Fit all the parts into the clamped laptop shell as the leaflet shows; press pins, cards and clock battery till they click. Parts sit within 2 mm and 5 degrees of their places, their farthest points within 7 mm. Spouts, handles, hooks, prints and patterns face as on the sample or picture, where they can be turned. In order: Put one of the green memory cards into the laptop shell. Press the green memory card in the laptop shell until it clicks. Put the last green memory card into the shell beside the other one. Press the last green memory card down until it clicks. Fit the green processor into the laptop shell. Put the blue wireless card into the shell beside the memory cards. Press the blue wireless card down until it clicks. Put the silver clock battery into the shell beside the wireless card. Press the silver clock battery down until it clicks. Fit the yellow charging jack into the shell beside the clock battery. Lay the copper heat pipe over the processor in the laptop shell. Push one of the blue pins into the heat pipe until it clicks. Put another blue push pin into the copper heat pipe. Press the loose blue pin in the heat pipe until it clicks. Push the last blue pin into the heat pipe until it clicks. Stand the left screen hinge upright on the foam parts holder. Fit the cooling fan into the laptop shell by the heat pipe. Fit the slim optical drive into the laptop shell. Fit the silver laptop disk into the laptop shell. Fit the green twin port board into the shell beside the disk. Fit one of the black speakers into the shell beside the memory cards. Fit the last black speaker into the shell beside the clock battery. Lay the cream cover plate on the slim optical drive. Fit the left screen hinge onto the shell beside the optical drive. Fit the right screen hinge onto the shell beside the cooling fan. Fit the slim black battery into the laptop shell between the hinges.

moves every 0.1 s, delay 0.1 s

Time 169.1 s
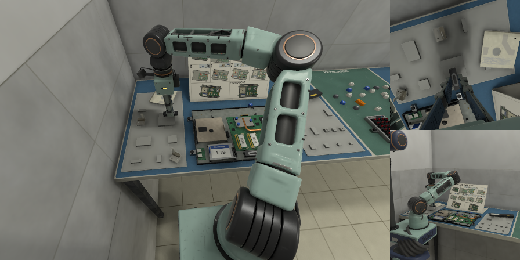C552 R479625368499600500491500600018e562551337 E494552

R552500480e547496474
R550500481e544498473
R551500481e543500470
R550499481e541502467
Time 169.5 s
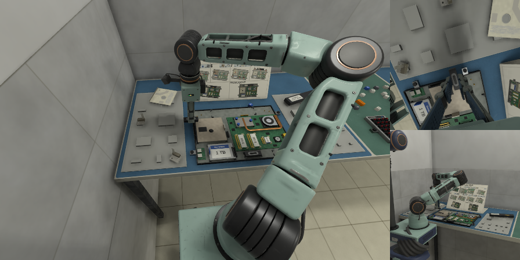C552 R501625360499600500491500600018e582550324 E494552

R551499480e540504463
R551500480499499499500e538506461
R550500481e535507459
R550499481e533508456
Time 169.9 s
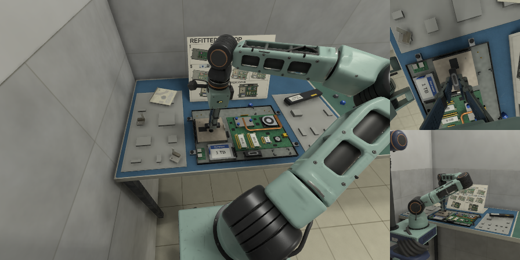C552 R521625352499600500490500600018e596552311 E494552

R550499481e530511455
R550500481e527513453
R550500481e523513452
R549499481e519514452
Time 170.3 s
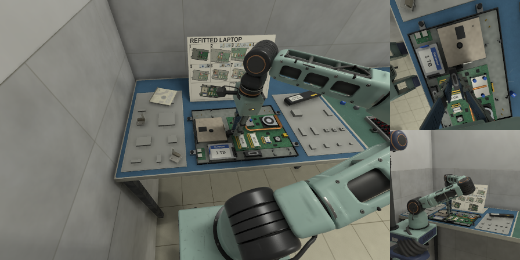C552 R546624343498600500490500600018e613559285 E494552

R550499481e516516452
R550499480499500500500
R549499481
R549501482
